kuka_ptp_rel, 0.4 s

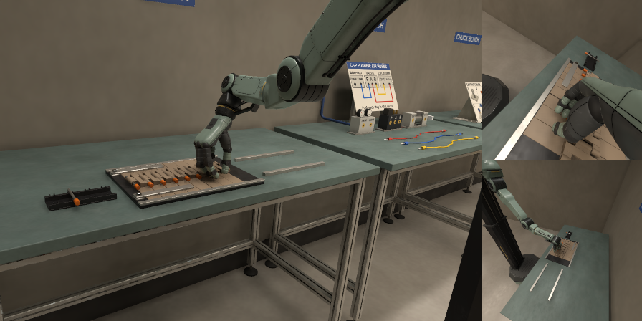R joints 25 37 50 26 -98 -96, 603 -165 40, -19 -13 -97, 25 95 -17, 19, tips 19 37 149, 30 75 150, 9 75 150, -13 48 80. Torso joints 779. Camera -80 638 403, 57 -76 -30, -79 -62 7

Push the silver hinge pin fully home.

PTP_REL {A1 0.01, A2 -0.78, A3 2.45, A4 0.11, A5 -1.48, A6 0.71}
GRIP(19.5)
